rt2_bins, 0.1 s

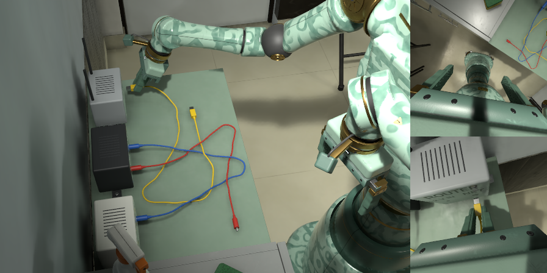R 481 -609 829, 47 -14 -87, -30 -96 0, 14. L 341 70 1151, 0 0 -100, 0 -100 0, 110. Base. Camera 774 387 1893, -28 -55 -79, -89 46 0

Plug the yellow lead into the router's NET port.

0 130 127 128 128 128 128 255 128 128 128 128 128 128 0 128 128 128
